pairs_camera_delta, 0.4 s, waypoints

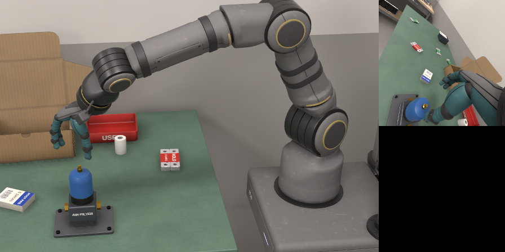R -226 43 1228, -1 88 48, -82 -28 50, 63, tips 13 2 105, 20 78 106, 5 78 105. Base. Camera 808, 1 -88 -48

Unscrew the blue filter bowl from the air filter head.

position x=+8 y=+26 z=+8 rotation rx=+0.2 ry=+20.3 rz=+11.4 grip=-7 thumb thumb_x=+0 thumb_y=+3 thumb_z=+0 index index_x=+0 index_y=-4 index_z=+0 middle middle_x=+0 middle_y=-5 middle_z=+0 | base forward=+0 left=+0 turn_left=+0.0
